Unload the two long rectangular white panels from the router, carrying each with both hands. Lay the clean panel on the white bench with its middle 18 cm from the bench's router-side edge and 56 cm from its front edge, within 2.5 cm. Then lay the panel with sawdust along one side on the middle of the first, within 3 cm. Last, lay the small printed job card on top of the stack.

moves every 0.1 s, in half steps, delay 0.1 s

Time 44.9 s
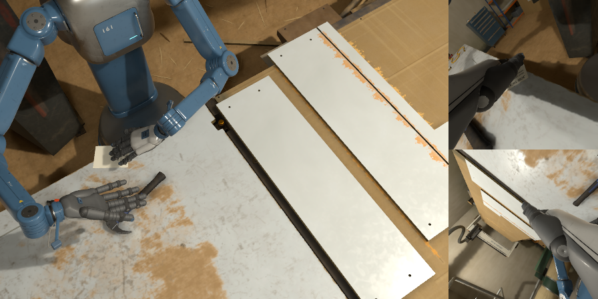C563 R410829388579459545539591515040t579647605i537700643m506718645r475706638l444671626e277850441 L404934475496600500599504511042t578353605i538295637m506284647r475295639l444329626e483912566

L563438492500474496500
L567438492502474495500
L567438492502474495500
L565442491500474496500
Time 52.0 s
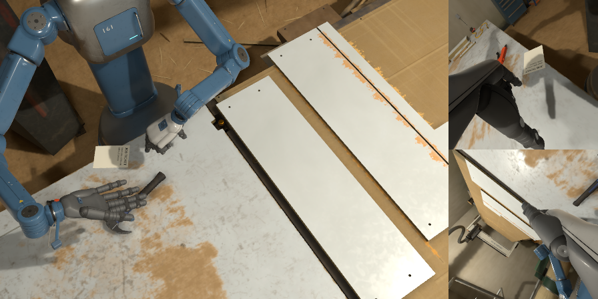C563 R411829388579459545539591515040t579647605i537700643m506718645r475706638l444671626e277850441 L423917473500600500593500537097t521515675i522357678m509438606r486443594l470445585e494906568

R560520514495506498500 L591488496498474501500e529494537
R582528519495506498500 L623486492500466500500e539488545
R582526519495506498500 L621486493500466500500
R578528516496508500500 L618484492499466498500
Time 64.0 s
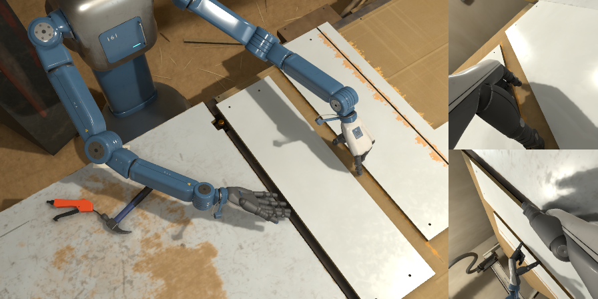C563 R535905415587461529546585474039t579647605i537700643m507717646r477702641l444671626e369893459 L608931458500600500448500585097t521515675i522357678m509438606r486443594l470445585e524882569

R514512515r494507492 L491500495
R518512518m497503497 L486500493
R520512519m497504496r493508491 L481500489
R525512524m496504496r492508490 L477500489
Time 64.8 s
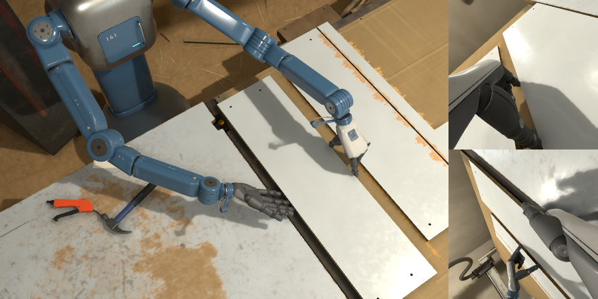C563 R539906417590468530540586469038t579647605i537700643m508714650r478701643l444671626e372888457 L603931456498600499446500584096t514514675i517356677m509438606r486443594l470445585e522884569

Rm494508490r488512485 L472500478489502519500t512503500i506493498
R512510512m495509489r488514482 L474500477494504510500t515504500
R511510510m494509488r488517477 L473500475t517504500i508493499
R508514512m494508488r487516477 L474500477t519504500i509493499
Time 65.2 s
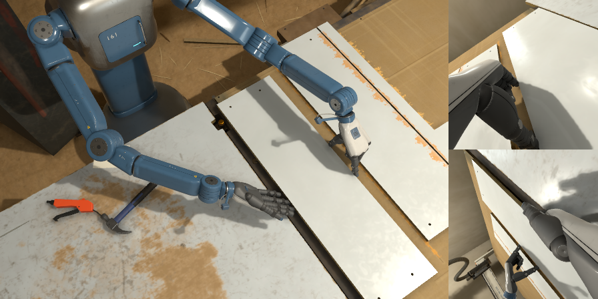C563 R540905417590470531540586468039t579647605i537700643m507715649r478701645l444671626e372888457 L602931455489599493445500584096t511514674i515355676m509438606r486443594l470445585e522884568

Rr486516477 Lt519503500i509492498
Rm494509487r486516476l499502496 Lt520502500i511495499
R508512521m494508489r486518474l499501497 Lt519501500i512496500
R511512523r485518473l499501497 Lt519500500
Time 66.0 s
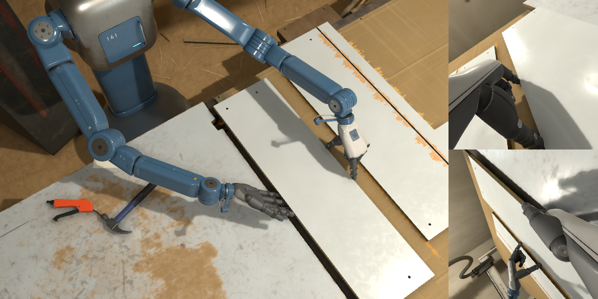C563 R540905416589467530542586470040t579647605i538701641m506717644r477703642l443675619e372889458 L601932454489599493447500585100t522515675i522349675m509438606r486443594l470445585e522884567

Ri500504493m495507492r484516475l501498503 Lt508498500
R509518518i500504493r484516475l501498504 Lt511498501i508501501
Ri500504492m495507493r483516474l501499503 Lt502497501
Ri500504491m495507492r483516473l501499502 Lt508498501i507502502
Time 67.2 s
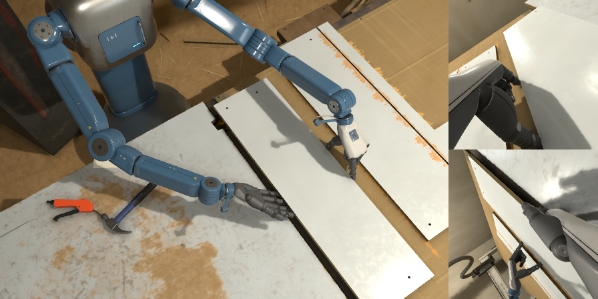C563 R540904416589466530542586470042t579647605i538704637m505718645r476704642l444675621e373889458 L601931453489599493445500584094t517511675i522353677m509438606r486443594l470445585e522884567

Ri500502497m497509489r482513476 Lt509500500
Rm497509488r482513476l499501497 Li507499500
Ri500501498r482513477 Lt509499500i507498500
Ri500501498m497506492r482511479l500501498 Lt509498501
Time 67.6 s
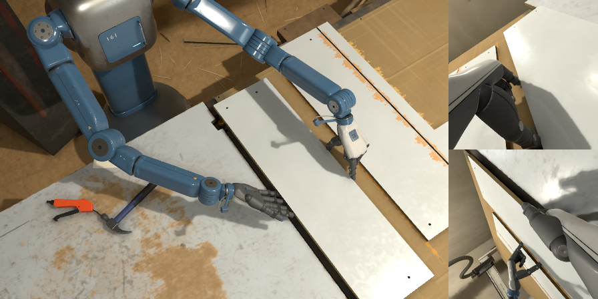C563 R540905416589466530542585470042t579647605i538704638m505717646r476703642l444674622e373889458 L601931453489599493445500584093t517510675i522354677m509438606r486443594l470445585e522884567

Rm497505493r484513479 Lt508499501i507497500
Rr485515477 Lt507500501
Rr485517476 Lt507502500
Ri500503495m498510485r486515481
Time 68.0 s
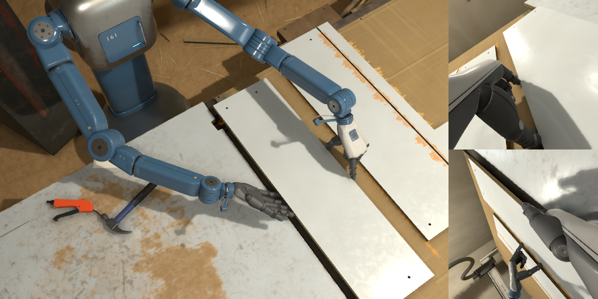C563 R540905416590466528542586470040t579647605i538702641m506716647r473701640l443675620e372889458 L601931454489599493446500584093t518509676i522352676m509438606r486443594l470445585e522884568

Ri500503495m498510484r486517475 Lt507501500
Ri500503494m498505492r486516477 Lt507500500
R507518519512494492500i499504492m497510484r486515478 L486498489
Ri499506491m497505491r487516477 Lt507500501i506498500
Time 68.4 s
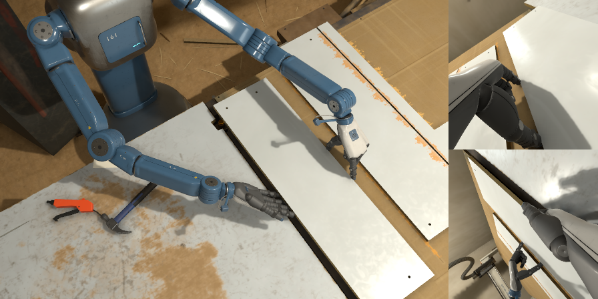C563 R540904416590466528542586470041t579647605i539702640m506718646r473703639l444675620e372889458 L601931454489599493446500584093t518509675i522352676m509438606r486443594l470445585e522884568

Ri499505490m497507488r487514481l500499501
Ri500499500m496510485r487516478 Li506498500
Ri500496506m495512483r487516478l500496505 Lt507502500
Ri500497506m495512483r487515479 Lt507502499
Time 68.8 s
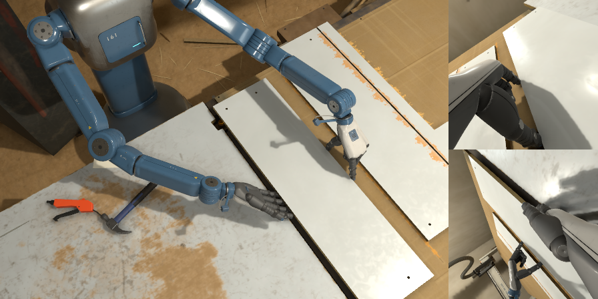C563 R540904417589466529543586470044t579647605i538707631m508718642r474703640l443676619e373890459 L600931454489599493446500584093t519509676i522352676m509438606r486443594l470445585e522884567

Ri500497505m495508490r488514480l500497504 Lt507501500
Ri500498503m495508491r488514478l500497504 Lt507502499
Ri499496505m494508491r488515477l500497504 Lt506502500
Rm494511486r489515478
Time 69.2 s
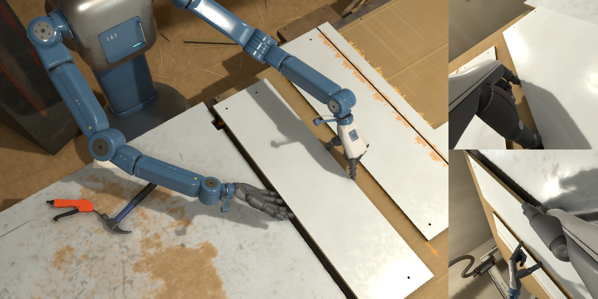C563 R540905417589465529543585471043t579647605i539706635m508718642r474703642l443675621e373890459 L600931453489599493446500584093t519509676i522351676m509438606r486443594l470445585e522884567

Ri498497504m494509488r489518471l500499501 Li506498500
Ri498497504m494509489l501497502
Ri497496505m493509489r490516476l501498502 Li505499500
Rm493507491r490516475l501498501
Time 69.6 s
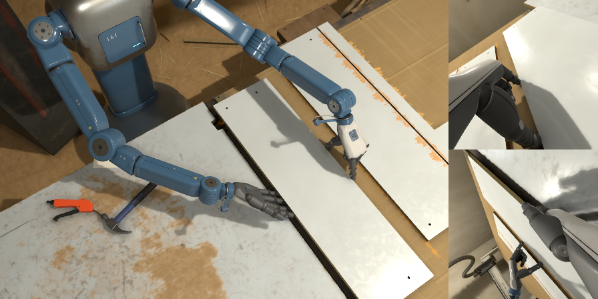C563 R540904417589465529543585470044t579647605i540706635m507719643r474704641l443674622e373890459 L600931454489599493446500584094t519510675i522351676m509438606r486443594l470445585e522884567

Ri497495506m493506491 Lt507500500
Ri497495506r490517473l500499501
Rm492507490
Ri497494507m492506492r491519472 Lt507499501
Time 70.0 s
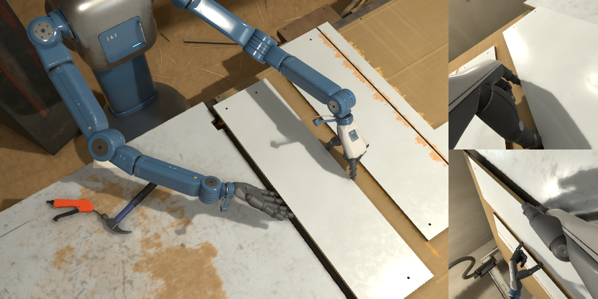C563 R540905417589465528543585470043t579647605i539706635m507717644r474702641l443674620e372890458 L600931453489599493446500584094t519510675i522352676m509438606r486443594l470445585e522884567

R505514515512494492500r491519472l501497504 L490498494
R498504510516494488500m491506493l501497504 L496498495497502504500
R492494506518494482500i496493508r492519472 L503498501
R487484504521494479500i496492509m491506493r492519472 L512498507497502504500t506500500
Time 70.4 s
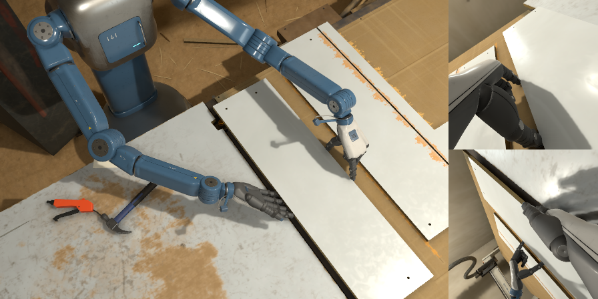C563 R540904416589463527544585471044t579647605i539706634m507718643r473703640l443676619e372891459 L600931453488599493446500584094t520510676i522351676m509438606r486443594l470445585e522884567

R487474504520494477500i496492509m492505493r494518473l502495506 L518496514i503499500
R486466502521494479500i496492509m494503496r495515476 L519494517496502502500i501499499
R483462501521496479500m498501498l503493509 L517492516496502502500t501501500i500500499
R481458498523496478500i498496503m506495508r496509482l503493510 L511494513497500504500t500503500i498501500
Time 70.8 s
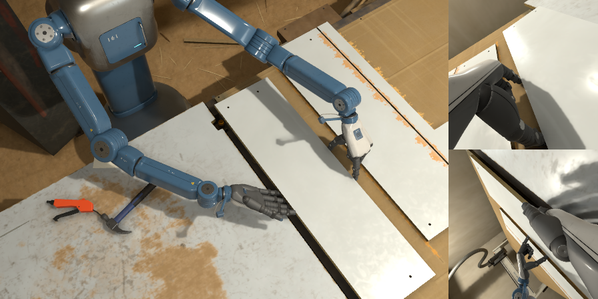C563 R537901414583450525555581479044t579647605i537700642m498725634r471716624l441680613e372899464 L605932455486599491447500585094t525510676i526351676m509438606r486443594l470445585e523882567

R480458496524496475500i498497503m504497505r498505489l503492511 Lt497505500i496501501
R480458494526498470500i499499501m505496506r499502496 L498494505498500501500t496504500i496501501
R482458495526498466500i501505495m506494509r504493512l502489514e548506539 L498494505498500501500
R485460496527498463500i502506493m506493509r505490517l502487516e553496537 L499496507497500504500t499501500
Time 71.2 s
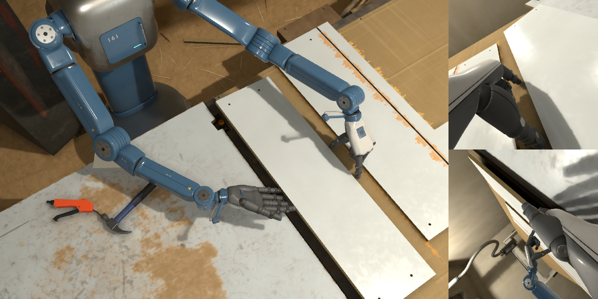C563 R533897412576438520565575487042t579647605i535697645m502725636r469721615l444681612e373903468 L606932456484598490447500585099t523515675i522351676m509438606r486443594l470445585e524881567

R488458497528500462500i502505494m505492510r505488519l501486516e557488531
R491460500527500463500m503492510r503491512l500486516e559482532
R495456503523500465500i501501499m502491510r502494507l499486515e563474530 L496494502496500502500
R498452505520500468500m501491509r501496505l499485514e565470524 L495494503495500504500
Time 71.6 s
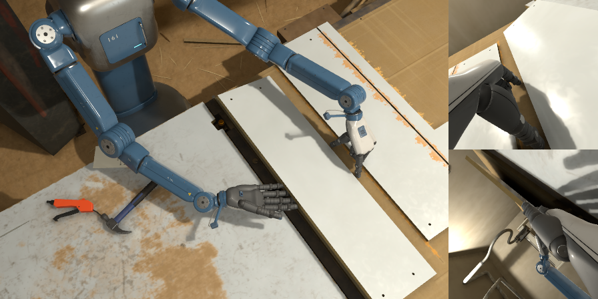C563 R529894410563423510577563497043t579647605i537703638m507721641r474709634l446676619e377904472 L607932457482598489447500585099t522516675i522353677m509438606r486443594l470445585e524880567

R501450506518500469500m500492508l498488512e565462524 L495494503495500507500
R498458505517500474500m500492508r501497504l498489510e560464520 L488496499495500509500
R496468506514500478500m500492508l498491508e552466515 L482496495494498512500
R495474504510500484500m499493508r500497504l498493506e542468509 L473496491493498512500
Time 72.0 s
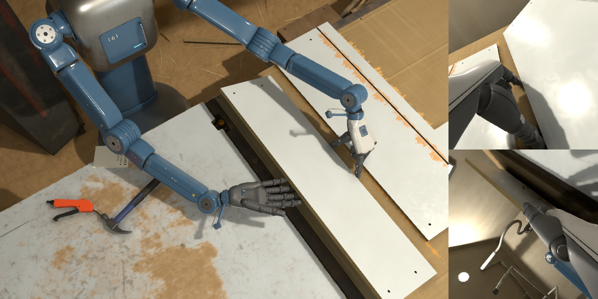C563 R529890409553415503585553502041t579647605i538704637m508716646r475707637l445670626e382902475 L606932456477596486447500585099t520516675i521353677m509438606r486443594l470445585e524878566

R498474505m499493508l498492507e538466506 L467496487493500512500i501498499
R498474505508498489500m498494507r500497503l498493506e537468504 L457498479491500513500t506500501
R499476507m498496504r499499501l497497502e541466507 L447498472491502513500t509500501i505498500
R499478507507500488500m497498503r499499501l497498501e545466510 L441498468491502513500t512500501
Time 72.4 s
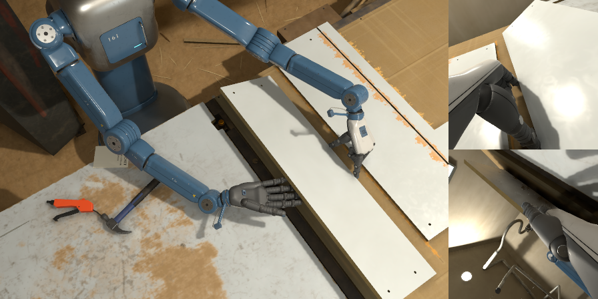C563 R529892409554416502584554503040t579647605i538704637m509714649r476705640l445668628e381902473 L602932454469593481446500584099t513516674i516354676m509438606r486443594l470445585e523881565

R499478507506500488500m496498502l497499501e543466511 L440496467491502513500t514499501i507496499
R503476510505500491500m496497503l498497502e538470506 L442496466492502511500t515499501i508496499
R506474513504498494500r499497503l498497502 L444496471492500511500t515500501i509496500
R509474514504498494500m497496504l498497503 L447494472493500512500t514499501i508495499
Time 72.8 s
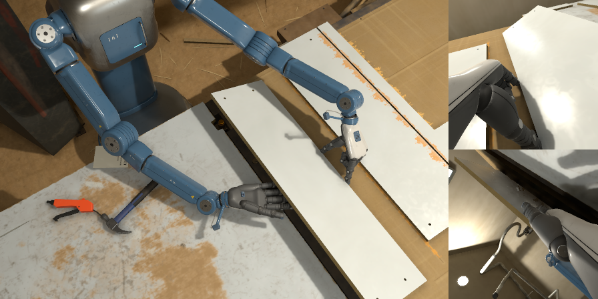C563 R529896409558419504582558500042t579647605i538704637m507718644r476708636l443673622e378902471 L593932448462589476447500585099t517516674i519354677m509438606r486443594l470445585e520885565

R509474514504498494500m497495505l498495505 L448494474493500512500t514499501i507495499
R512470516502498495500m497494507r498494506l499494507e540468505 L443492469t514499501i507495499
R512464516501498493500r498493508e540464501 L441492468t514499501
R513458518500496491500t499500501m498493508r498493508l499492509 L441490468
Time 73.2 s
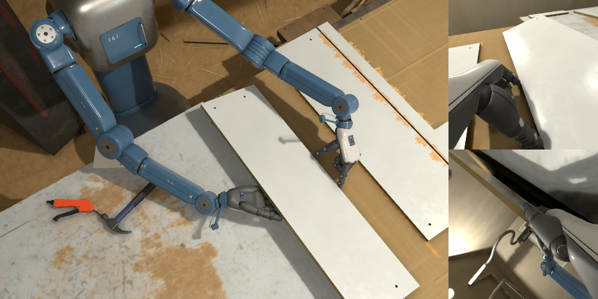C563 R530901410566425507575566497043t579647605i538705636m506720642r476708635l443677617e375901468 L586933444457586473446500584100t520516675i521352676m509438606r486443594l470445585e518888565

R513460518500496491500t498500502i500498502m499493507l499491509 L443490469
R517466521501494488500t497500503i500499501m499494506r499494506l499492508 L442490468t512500500
R514470520501494488500t497500503 L442490466t512501500i506499500
R512468521499496489500t498499503i500501500m500496505l500493507 L445490469t511501500i505500500
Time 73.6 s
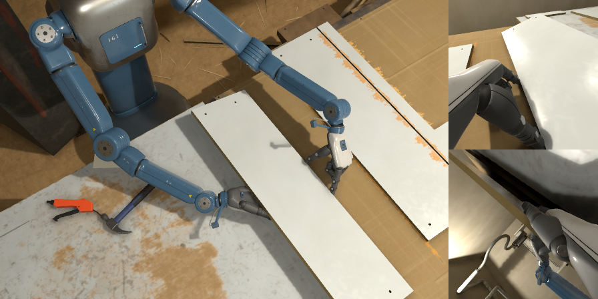C563 R531902410569429511572569494041t581647605i538703638m504715647r474704640l442673622e374899465 L577933438457586473446499584100t521514676i521349675m509438606r486443594l470445585e515893564

R514466524498496487500t497500502r500498503 L444490467i507501501
R511464519504496485500t498500501m501498502l501496505 L449492471495504504500t515501500
R503456510507498483500t498500500m501498502r501498503l501496505e550476516 L465490481t513501500i507501501
R503444512509498482500l501496504e544474512 L472488487495502504500i506502501
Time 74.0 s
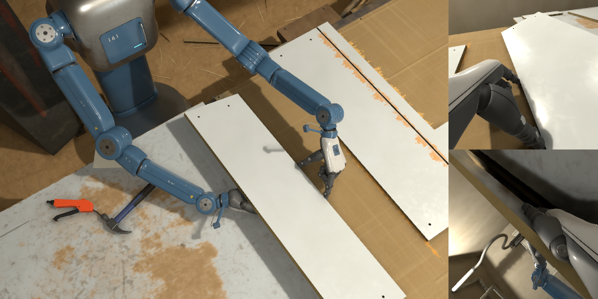C563 R532904411569429514572569493042t579647607i538704638m505716646r474705639l443672623e375898466 L571933434457586473446499584100t523515675i522349675m509438606r486443594l470445585e513895563

R504432513508498480500m500498503r500497503l500496504e543476511 L472488489495502504500t510501500
R504424513508498480500i500499501l500496505e544480512 L472488489495502507500i506502502
R504420513509498478500t501500500i500499501 L472488489t509500500i506502502
R504420513510496475500t502500500i500498501m499495506r499494507l499493508 L470488488495502504500t508500500
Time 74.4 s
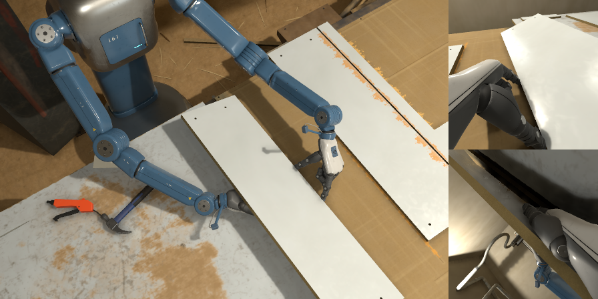C563 R530901410568428512573568494044t577648606i538706636m506721642r475709635l444677618e371898463 L569932433454584471446500584101t524516675i522350676m509438606r486443594l470445585e512897562

R506422513509496473500t501500500m499493508r499492509l499494507 L467490487496502506500i505503501
R506422513509496472500t499500500m499492509r499492510 L465486483491502513500t508498501
R506424513t499500501r499491511l499494507 L462480481486502518500
R505422515509496472500r499490511 L459472480485502520500t508497501
